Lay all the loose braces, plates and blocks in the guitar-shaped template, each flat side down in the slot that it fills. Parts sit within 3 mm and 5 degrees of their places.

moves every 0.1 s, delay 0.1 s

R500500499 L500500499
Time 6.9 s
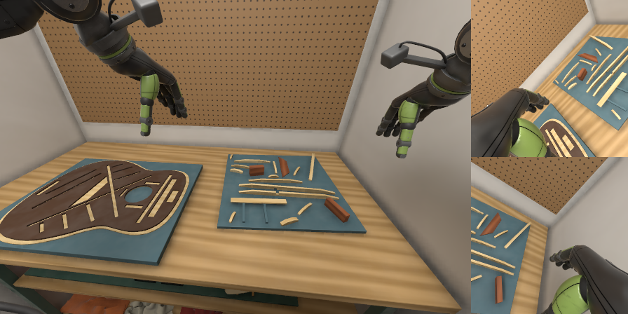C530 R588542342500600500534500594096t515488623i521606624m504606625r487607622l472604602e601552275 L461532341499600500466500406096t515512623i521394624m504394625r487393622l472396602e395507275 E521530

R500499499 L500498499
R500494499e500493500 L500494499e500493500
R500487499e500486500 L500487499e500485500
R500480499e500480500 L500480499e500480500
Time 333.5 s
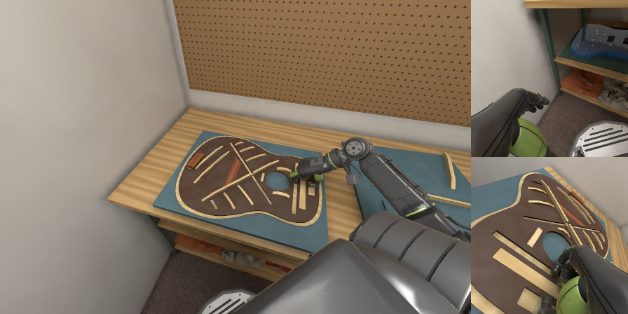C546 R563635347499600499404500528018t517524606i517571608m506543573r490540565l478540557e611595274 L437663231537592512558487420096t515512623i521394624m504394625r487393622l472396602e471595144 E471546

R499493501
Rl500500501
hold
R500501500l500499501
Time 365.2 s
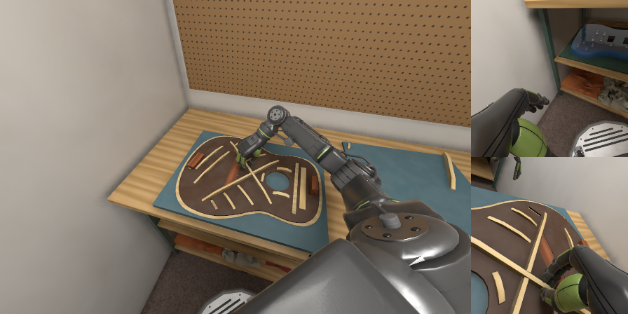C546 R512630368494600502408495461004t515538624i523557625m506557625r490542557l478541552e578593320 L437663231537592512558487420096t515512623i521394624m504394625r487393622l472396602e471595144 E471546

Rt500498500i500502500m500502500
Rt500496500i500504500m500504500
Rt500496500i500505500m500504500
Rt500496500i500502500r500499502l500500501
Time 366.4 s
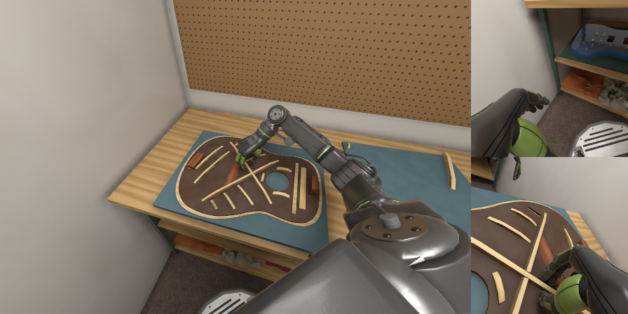C546 R512629368494600502408495461016t515532624i523562625m506563625r490541564l479539558e578592321 L437663231537592512558487420096t515512623i521394624m504394625r487393622l472396602e471595144 E471546

R500483500r500499501
R500475500r500499501
R499474500
R499480499
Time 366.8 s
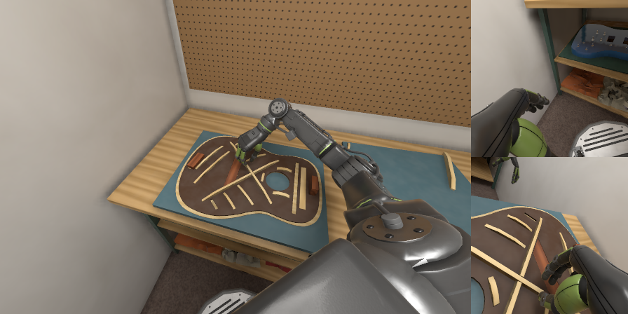C546 R512622368494600502408495461016t515532624i523562625m506563625r490540566l478539560e579590322 L437663231537592512558487420096t515512623i521394624m504394625r487393622l472396602e471595144 E471546

R500488500
hold
hold
hold
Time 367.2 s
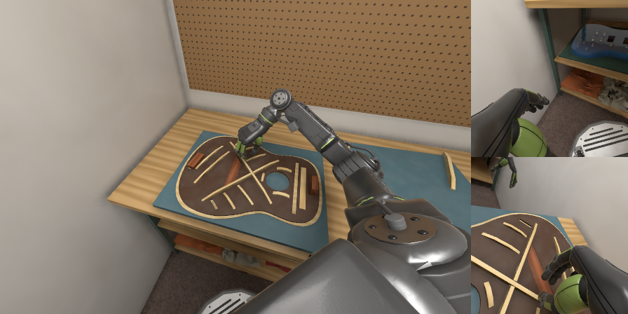C546 R512615368494600502408495461016t515532624i523562625m506563625r490540566l478539560e579588323 L437663231537592512558487420096t515512623i521394624m504394625r487393622l472396602e471595144 E471546

Rt500498500i500503501
Rt500489502i499513503m499494496
Rt500474502i498528502m499482477
Rt500465499i494534499m499483462
Rt501469497i495528496m501492461
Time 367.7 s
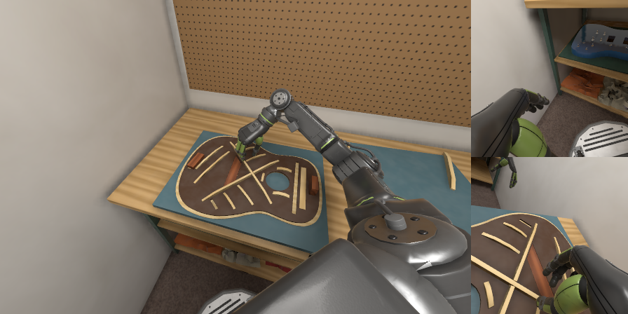C546 R512616368494600502408495461031t514519627i523578628m505553616r490540566l478539560e579588323 L437663231537592512558487420096t515512623i521394624m504394625r487393622l472396602e471595144 E471546

Ri495515496m501498477
Ri497505498m501498491
Rt500497499m500499495
hold
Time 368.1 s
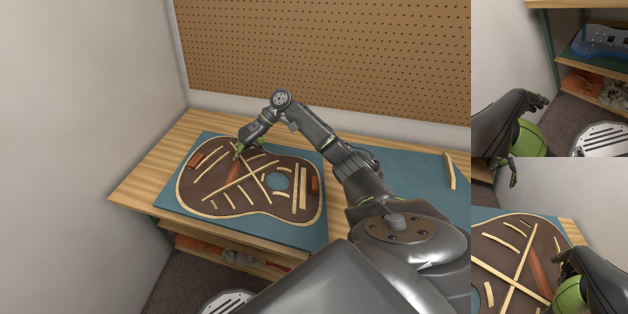C546 R512616368494600502408495461070t515489623i516605624m506543577r490540566l478539560e579588323 L437663231537592512558487420096t515512623i521394624m504394625r487393622l472396602e471595144 E471546

R497498500501499500500t500504501i500495501m500501498
R493495500503497501500t500505501
R487494500506494502500
R481496501508492503500
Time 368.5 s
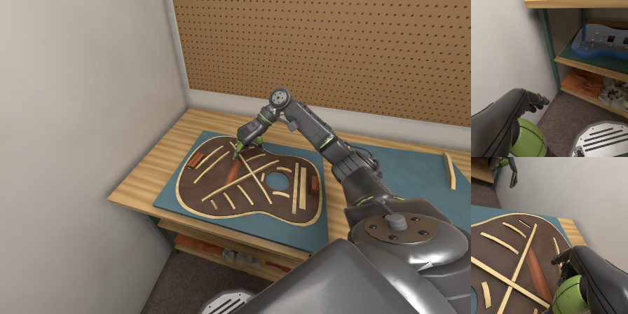C546 R510614368493600505409496458065t515492624i516600625m506543574r490540566l478539560e577588324 L437663231537592512558487420096t515512623i521394624m504394625r487393622l472396602e471595144 E471546

R476497502509491504500i499500500
R473499502511489506500
R472500502512488507500
R472500502511488507500
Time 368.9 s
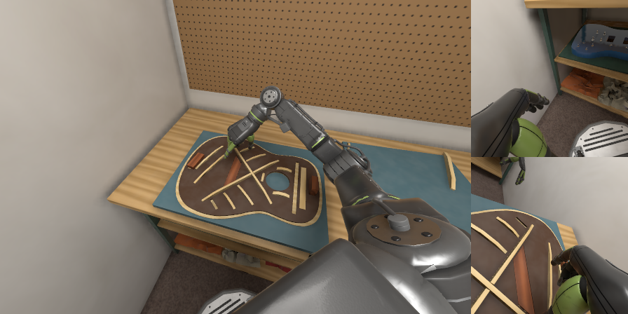C546 R500613369486598516416497446064t515493624i515600625m506543574r490540566l478539560e572589325 L437663231537592512558487420096t515512623i521394624m504394625r487393622l472396602e471595144 E471546

R472501502511488508500
R472502503511488509500
R472502503510489509500
R472501503510489509500
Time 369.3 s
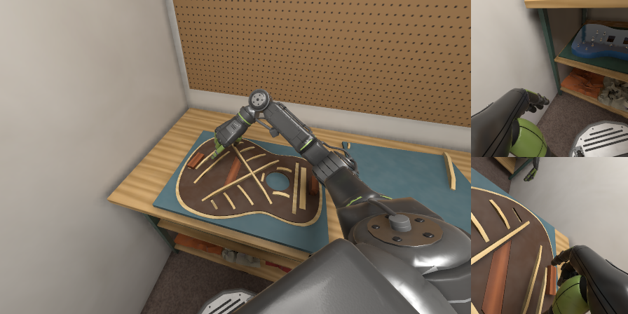C546 R487612373471591528428498431064t515493624i515600625m506543574r490540566l478539560e565591329 L437662233537592512559487420096t515512623i521394624m504394625r487393622l472396602e472595146 E471546

R473503503510488510500
R473504503509488511500
R472505504508488511500
R472506505508489511500
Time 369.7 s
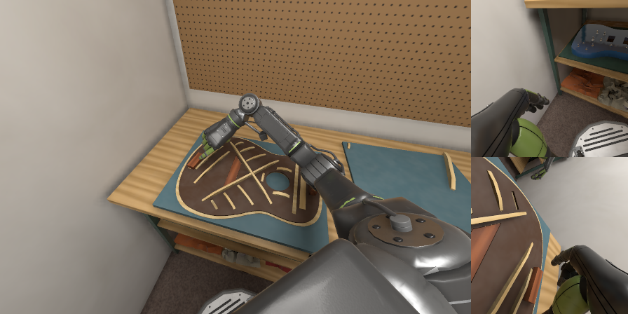C546 R474612375452581533441499419064t515493624i515600625m506543574r490540566l478539560e557593329 L437662233537592512559487420096t515512623i521394624m504394625r487393622l472396602e472595146 E471546

R474508504507490511500
R478511503506491509500
R484514502505493507500
R491515501503496504500
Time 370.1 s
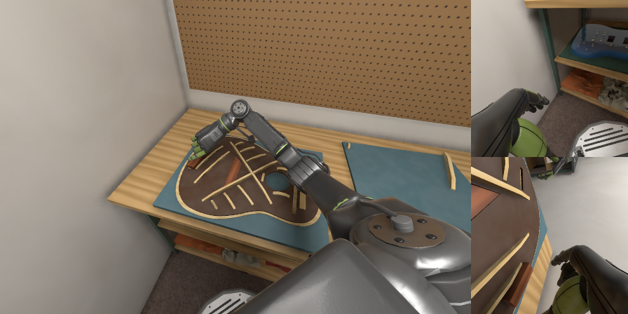C546 R462615376435569532455500411064t515493624i515600625m506543574r490540566l478539560e548595329 L438662233537592512559487420096t515512623i521394624m504394625r487393622l472396602e472595146 E471546

R497513500
hold
hold
hold
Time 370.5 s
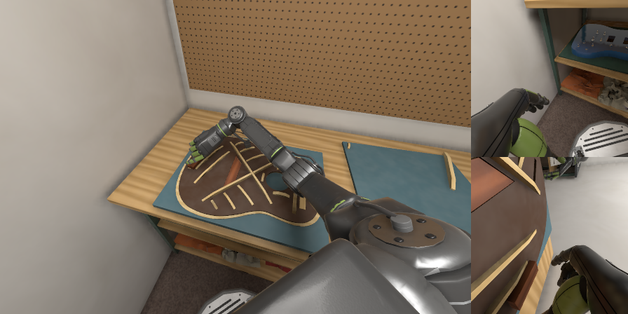C546 R459620377432566532458501409064t515493624i515600625m506543574r490540566l478539560e546597328 L438662233537592512559487420096t515512623i521394624m504394625r487393622l472396602e472595146 E471546

hold
R500505501500500501500i501501500
R499509501500501501500
R498512501500501501500i500501500
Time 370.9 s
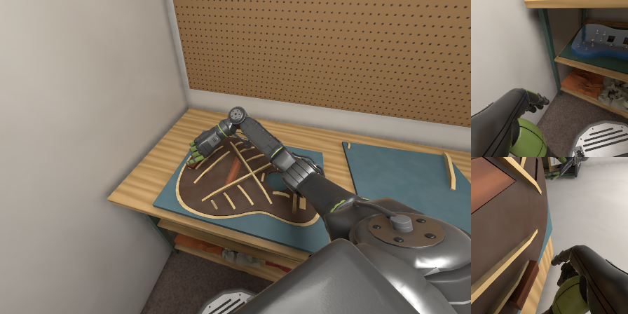C546 R459621377431565532458500409064t515493624i515601625m506543574r490540566l478539560e546597328 L437662233537592512559487420096t515512623i521394624m504394625r487393622l472396602e472595146 E471546

R498513500500501501500
R499514500
R500514500
R500511500
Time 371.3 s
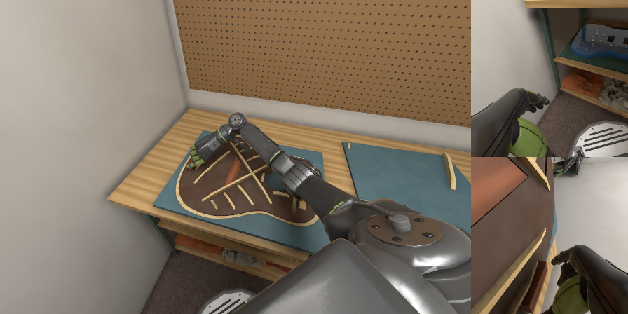C546 R459627377431565533457500410065t515493624i515602625m506543574r490540566l478539560e545599327 L438662233537592512559487420096t515512623i521394624m504394625r487393622l472396602e472595146 E471546

R500508500
R500505500
R500503500
hold
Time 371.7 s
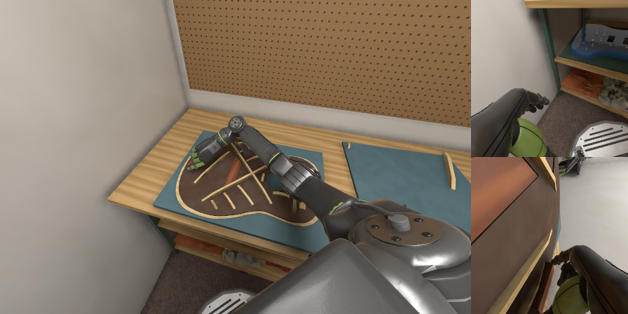C546 R459629377431565533457500410065t515493624i515602625m506543574r490540566l478539560e545599326 L437662233537592512559487420096t515512623i521394624m504394625r487393622l472396602e472595146 E471546

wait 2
R500501499t500507500i500493500
R500502500
Rt500506500i500494500
R500501500t500506500i500494500
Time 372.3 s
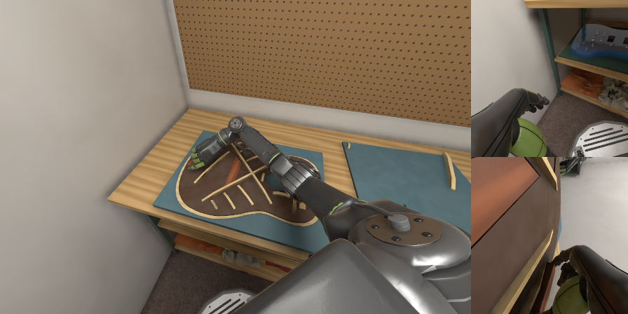C546 R459630377431565533457500410055t515499624i515595625m506543574r490540566l478539560e545600326 L437662233537592512559487420096t515512623i521394624m504394625r487393622l472396602e472595146 E471546

Rt500507500i500493500
Rt500504501i500497501
Rt499509501i500492501m500500499r500500499l501501499
Rt500515501i501486501m500500497r500500497l501500497
R500499500t501516500i501483501l501500497
R500498500t501516500m500500497r500500497l501500497
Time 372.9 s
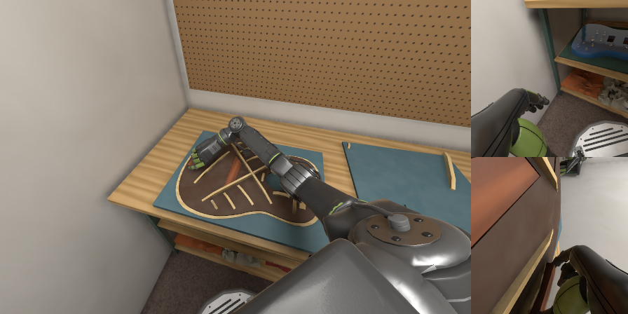C546 R459630377431565533457500410051t515502625i515592625m506544572r490540564l479539558e544600326 L437662233537592512559487420096t515512623i521394624m504394625r487393622l472396602e472595146 E471546

R500495499m500500497r500500497l501501497
R500492499m500500497r500500497
R500489500m500500497r500500497l500500498e505495504
R500485500m500500497r500501497l500500498
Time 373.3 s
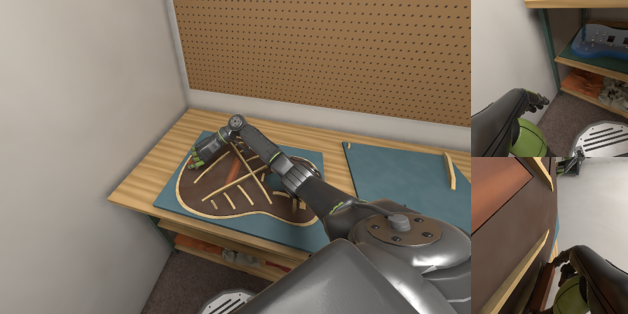C546 R459626377431565533457500410050t515502625i515592626m506544568r490540560l479540554e546598327 L437662233537592512559487420096t515512623i521394624m504394625r487393622l472396602e472595146 E471546

R501481500
R500479499m500500497r500501498l500501498
R500479499
R500481500
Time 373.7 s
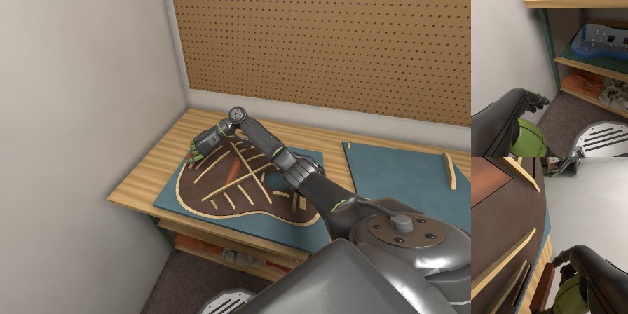C546 R459618377431565533457500410050t515502625i515592626m506544565r490541558l479540552e547596328 L437662233537592512559487420096t515512623i521394624m504394625r487393622l472396602e472595146 E471546

R500486500m500501498r500501499l500501499
R500491500
R500495500
Rr499501499
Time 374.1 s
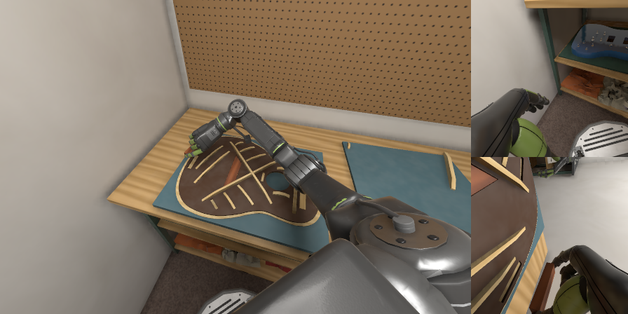C546 R459612377431565533457500410051t515502625i515592626m506545563r490542557l478541551e547594330 L437662233537592512559487420096t515512623i521394624m504394625r487393622l472396602e472595146 E471546

hold
hold
R500501499e504497502
Re510491505
Re514486507
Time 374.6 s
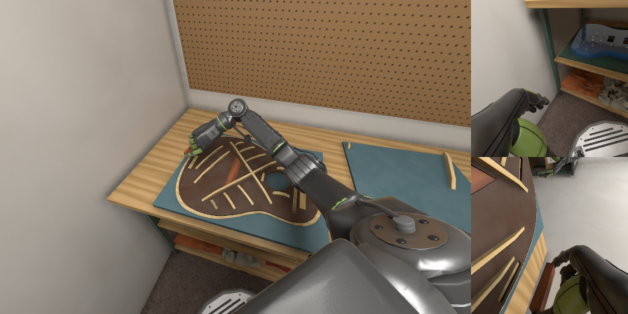C546 R459612377431565533457500410051t515502625i515592626m506545562r490542556l478542551e548594330 L437662233537592512559487420096t515512623i521394624m504394625r487393622l472396602e472595146 E471546

R500501499e514484508
Re512483508
Re511482507
Re509482507
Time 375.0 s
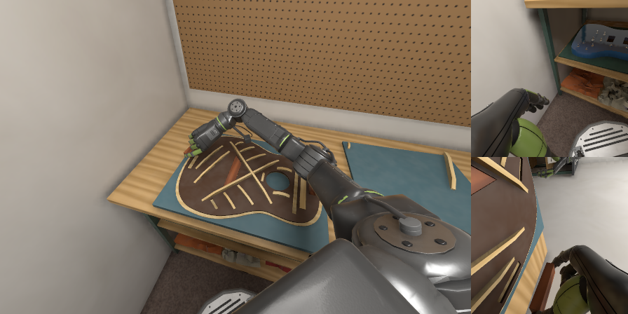C546 R459612377431565533457500410051t515502625i515592626m506545562r490542556l478542551e553587334 L437662233537592512559487420096t515512623i521394624m504394625r487393622l472396602e472595146 E471546

Re508483506
R500502499e507482506
Re506482506
R500501499499500500500
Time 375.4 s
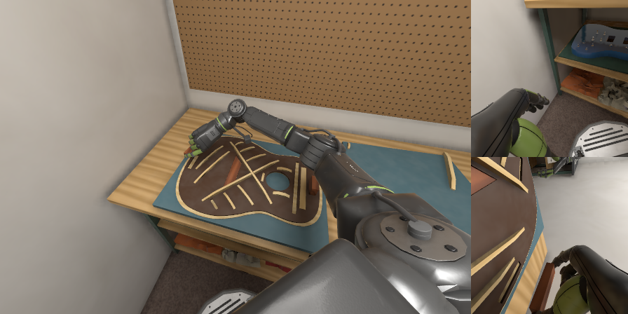C546 R459612377431565533457500410051t516502625i515592626m506545562r490542556l478542551e557579336 L437662233537592512559487420096t515512623i521394624m504394625r487393622l472396602e472595146 E471546

hold
hold
R500501499500502499500
R500500499499506497500
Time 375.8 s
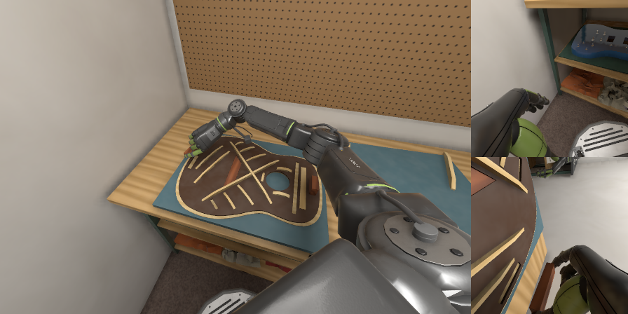C546 R459612377431565533457500410051t516502625i515592626m506545562r490542556l478542551e557577337 L437662233537592512559487420096t515512623i521394624m504394625r487393622l472396602e472595146 E471546

R499500499497510496500
R498499499496512495500e506490502
R498500499496514493500
R497500499495515493500
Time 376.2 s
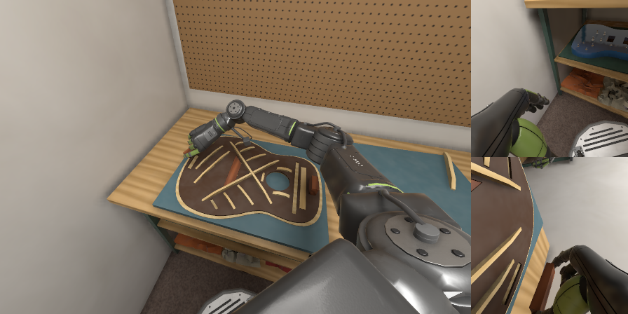C546 R459612377440570539445499416051t516502625i515592626m506545562r490542556l478542551e560574338 L437662233537592512559487420096t515512623i521394624m504394625r487393622l472396602e472595146 E471546

R497500499494516494500
R497499500494516494500
R496499500494517494500
R496500500493517494500
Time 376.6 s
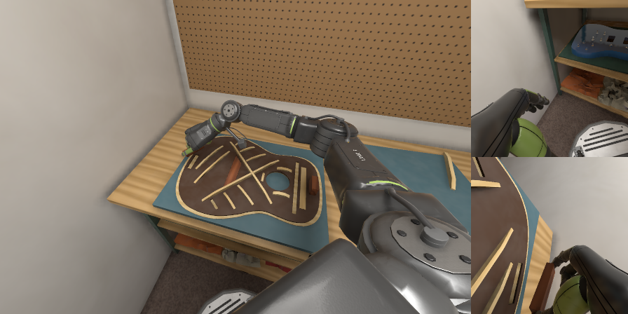C546 R458612377457578545427499432051t516502625i515592626m506545562r490542556l478542551e560570339 L438662233537592512559487420096t515512623i521394624m504394625r487393622l472396602e472595146 E471546

R496500501493516495500
R496500501493516495500e492486504
R497500500492516496500e492485504
R498500500492517496500
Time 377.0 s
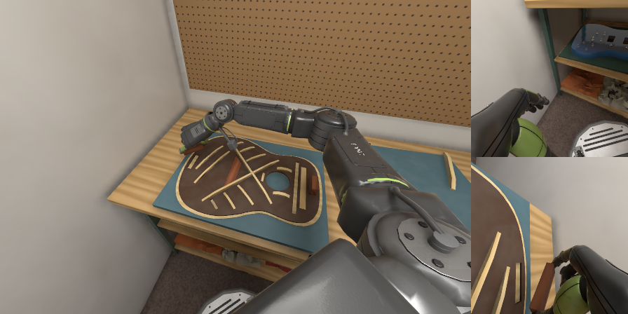C546 R457612378475586545412500452051t516502625i515592626m506545562r490542556l478542551e557564340 L437662233537592512559487420096t515512623i521394624m504394625r487393622l472396602e472595146 E471546

R499500500492517497500
R499500500492516497500
R499500501492516498500
R498500501492517498500
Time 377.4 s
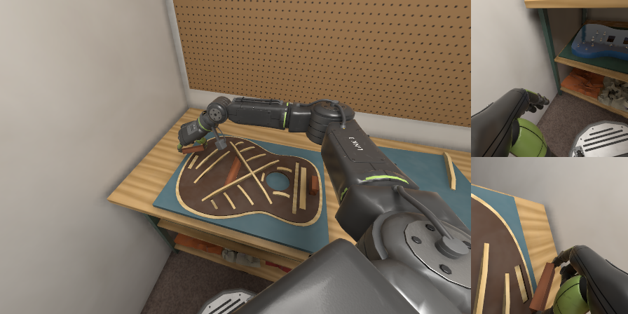C546 R457612378489592538403500475051t516502625i515592626m506545562r490542556l478542551e555560341 L438662233537592512559487420096t515512623i521394624m504394625r487393622l472396602e472595146 E471546

R499501501491517498500
R499500501491516499500
R499500501492516500500
R500500501492516501500
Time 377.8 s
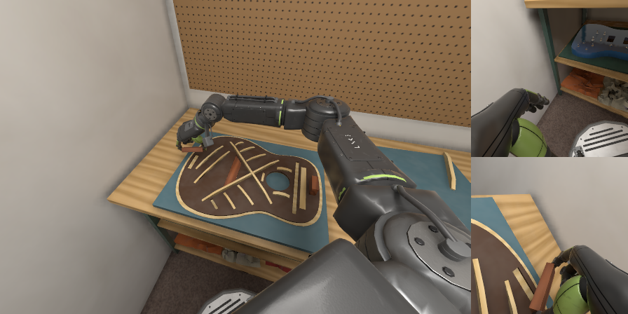C546 R457612378500596527400500499051t515502625i515592626m506545562r490542556l478542551e552558342 L438662233537592512559487420096t515512623i521394624m504394625r487393622l472396602e472595146 E471546

R500500501492517501500
R500500501492517501500
R500501501492516502500
R500501501492515503500e500498500
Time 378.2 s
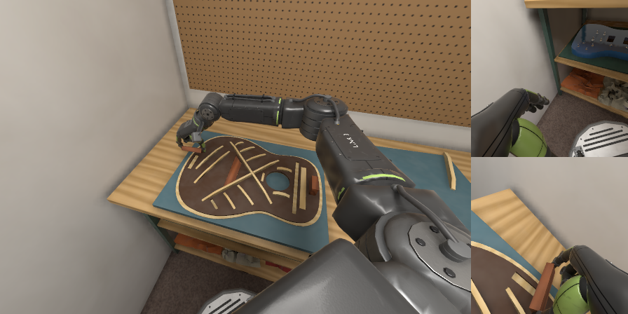C546 R457612378503599514403500524051t515502625i515592626m506545562r490542556l478542551e550557342 L437662233537592512559487420096t515512623i521394624m504394625r487393622l472396602e472595146 E471546

R500501501495509502500
R500500500
hold
hold
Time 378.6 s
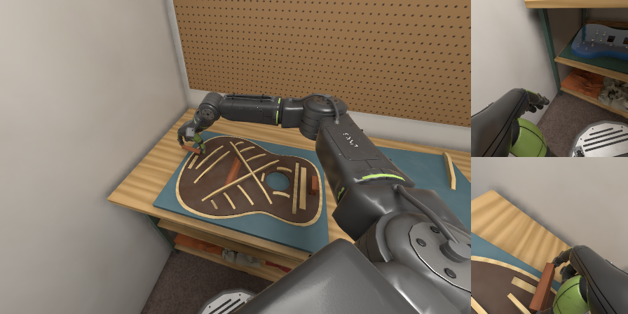C546 R457612378502600506407499538051t515502625i515592626m506545562r490542556l478542551e550557342 L437662233537592512559487420096t515512623i521394624m504394625r487393622l472396602e472595146 E471546

hold
hold
R500500500497507501500
R500500501494514503500
R501500501492517504500
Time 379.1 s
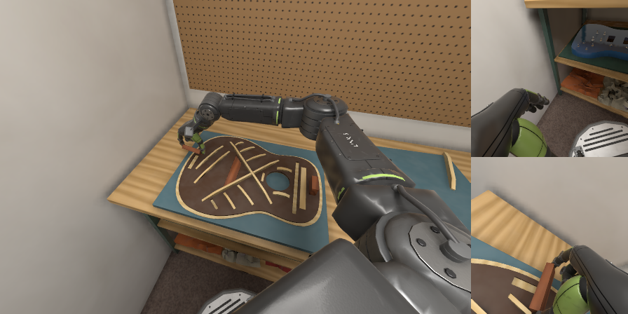C546 R457612378501600503410499544051t515502625i515592626m506545562r490542556l478542551e550557342 L438662233537592512559487420096t515512623i521394624m504394625r487393622l472396602e472595146 E471546

R502501501492517504500
R501501501493517505500
R501501501494516506500
R501501500494516506500
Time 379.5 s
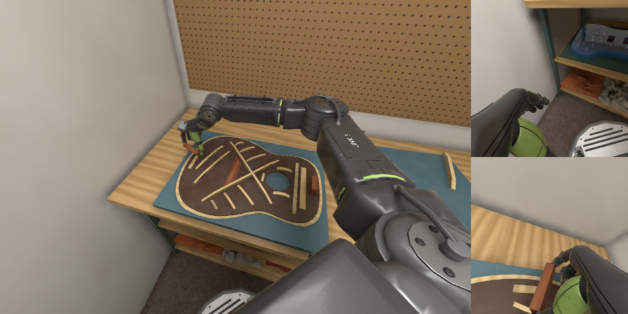C546 R457612378491599492426499567051t515502625i515592626m506545562r490542556l478542551e552558342 L437662233537592512559487420096t515512623i521394624m504394625r487393622l472396602e472595146 E471546

R501501500494516506500e504498500
R501501500495516506500
R502500500495517507500
R502501500495517507500
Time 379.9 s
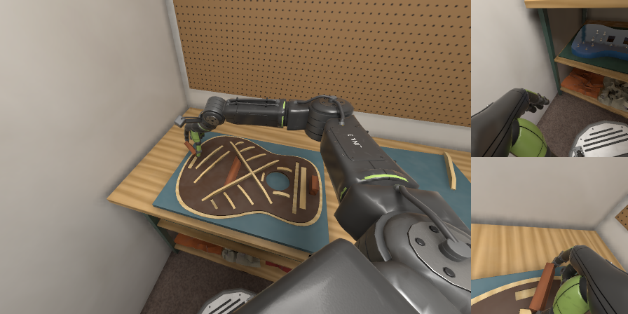C546 R457612378481597487442499581051t515502625i515592626m506545562r490542556l478542551e554558342 L437662233537592512559487420096t515512623i521394624m504394625r487393622l472396602e472595146 E471546

R501501500496516507500
R501501500497516507500
R501502500497517508500
R500502500497517508500
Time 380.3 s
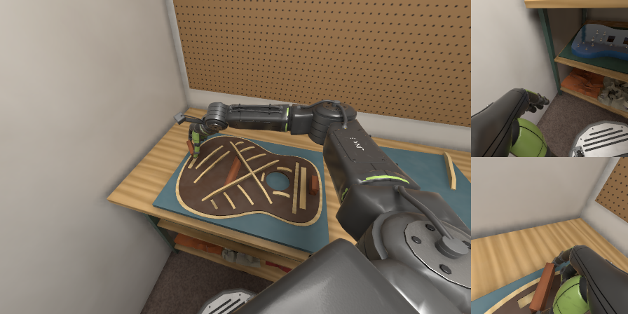C546 R457612378467594488464499593051t515502625i515592626m506545562r490542556l478542551e556560341 L437662233537592512559487420096t515512623i521394624m504394625r487393622l472396602e472595146 E471546

R499504500498516508500
R499505500499516508500
R499507499499516509500
R499508499499517509500
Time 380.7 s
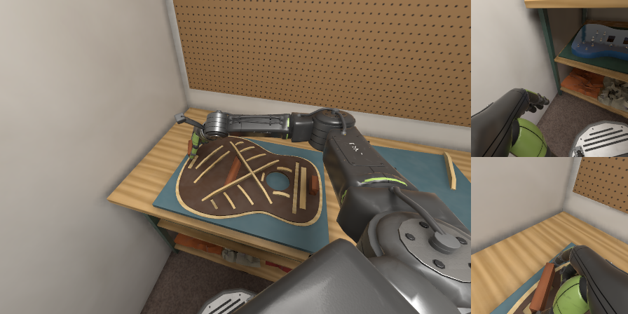C546 R456613379453588495488499599051t515502625i515592626m506545562r490542556l478542551e558565340 L437662233537592512559487420096t515512623i521394624m504394625r487393622l472396602e472595146 E471546

R499510498500517508500
R500511499501516508500e496514497
R500512499501516509500e496513497
R500512498501514508500e495516496
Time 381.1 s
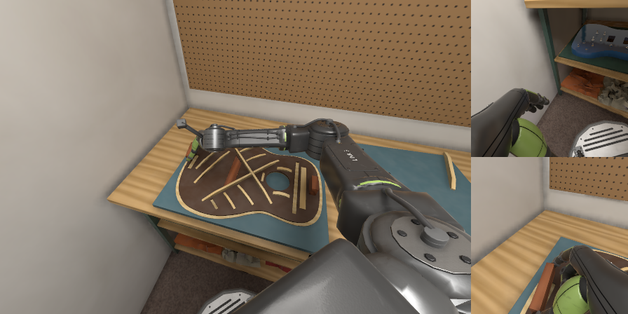C546 R456617379442581508512499599051t515502625i515592626m506545562r490542556l478542551e557572339 L437662233537592512559487420096t515512623i521394624m504394625r487393622l472396602e472595146 E471546

R500513498501512506500e494516496
R500514499501507503500
R500514499
R500510500
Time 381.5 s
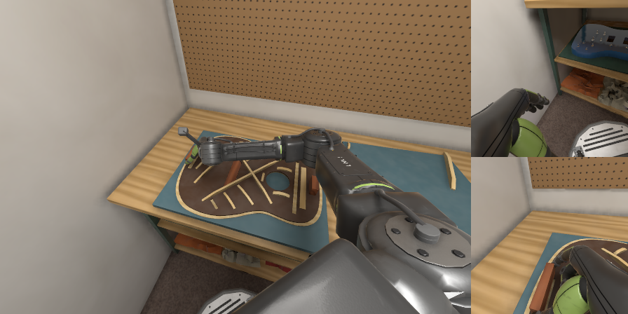C546 R456622378438576517526499596051t515502625i515592626m506545562r490542556l478542551e555578337 L437662233537592512559487420096t515512623i521394624m504394625r487393622l472396602e472595146 E471546

hold
hold
hold
R500505498500501501500
R499509497501502502500
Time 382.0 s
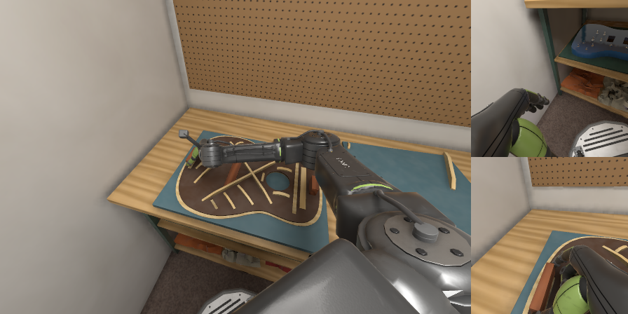C546 R455624379438577517526499597051t515502625i515592626m506545562r490542556l478542551e554579337 L437662233537592512559487420096t515512623i521394624m504394625r487393622l472396602e472595146 E471546

R499508498
R499505500
R500504500
R501504499
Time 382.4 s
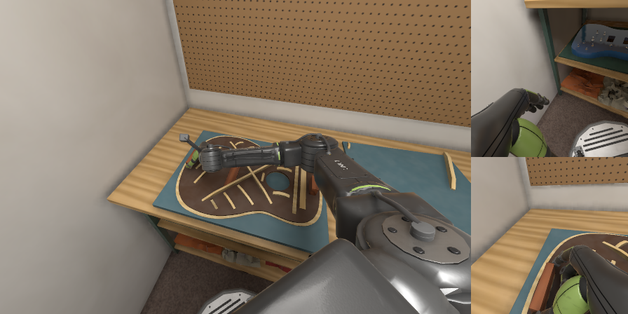C546 R455627378437575519528499596051t515502625i515592626m506545562r490542556l478542551e554581336 L438662233537592512559487420096t515512623i521394624m504394625r487393622l472396602e472595146 E471546

hold
R500501501
hold
R500501501
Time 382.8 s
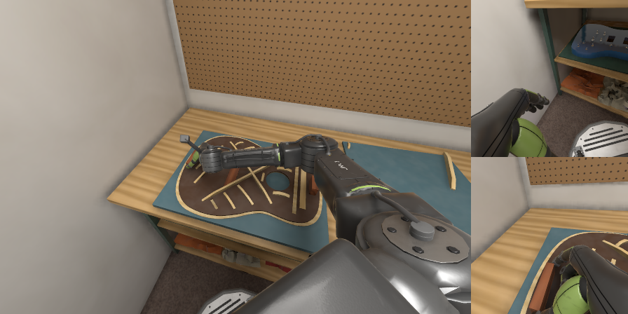C546 R455627378437575519528499596051t516502625i515592626m506545562r490542556l478542551e554581336 L437662233537592512559487420096t515512623i521394624m504394625r487393622l472396602e472595146 E471546

hold
R500501499
hold
hold
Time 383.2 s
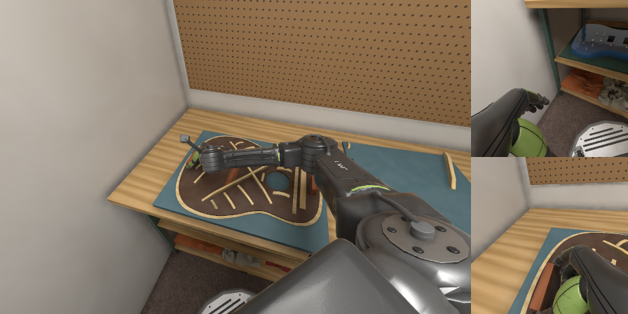C546 R455628378437575519528499596051t516503625i515592626m506545562r490542556l478542551e554582336 L437662233537592512559487420096t515512623i521394624m504394625r487393622l472396602e472595146 E471546

hold
R500502500
R500503500501500501500
hold
R500502500
hold
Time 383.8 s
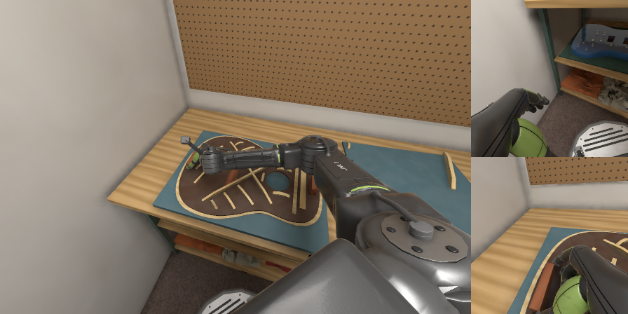C546 R455628378436575520528498596051t516503625i515592626m506545562r490542556l478542551e554582336 L438662233537592512559487420096t515512623i521394624m504394625r487393622l472396602e472595146 E471546

hold
hold
Rt500508500i500492500
Rt500499500i500499500
Rt500498500i500502500
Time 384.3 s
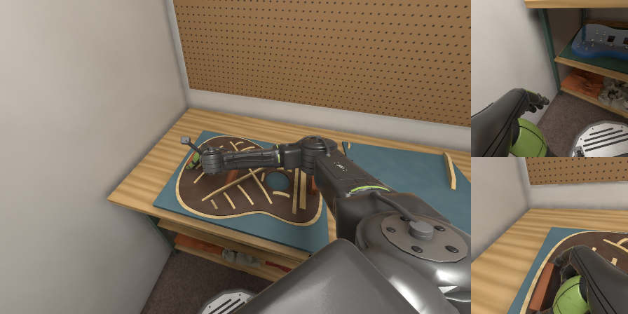C546 R455628378436575520528498596052t516502624i515592625m506545562r490542556l478542551e554582336 L437662233537592512559487420096t515512623i521394624m504394625r487393622l472396602e472595146 E471546

Rt500496500i500504500
Rt500493500i500507500m500499503r500499502l500499501
Ri500505500m500499507r501497503l501497503
Rm500499508r500499506l501498505
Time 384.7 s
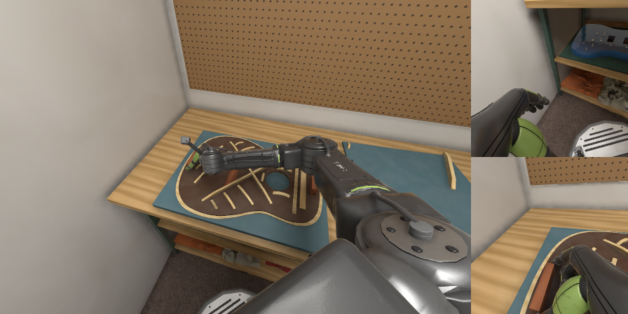C546 R455628378436575520528498596063t515494624i515600625m506544566r490541558l478540552e554582336 L437662233537592512559487420096t515512623i521394624m504394625r487393622l472396602e472595146 E471546

Rm500500506r500499504
Rm500500505r500500503l500500502
Rr500500502l500500502
R500500500r500500502
